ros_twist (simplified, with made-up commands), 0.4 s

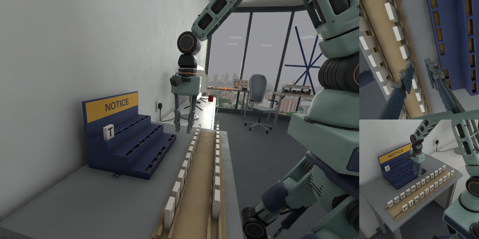R 484 -14 123, 0 0 -100, 100 -2 0, 30. Base. Camera 392 544 312, 18 -94 -28, -98 -21 6

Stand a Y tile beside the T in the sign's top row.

twist: {linear: {x: -0.084, y: -0.053, z: -0.079}, angular: {x: 0.01, y: 0.00, z: -0.01}}
gripper: {position: 0.030}
cmd_vel: {linear: {x: 0.000, y: 0.000}, angular: {z: 0.000}}
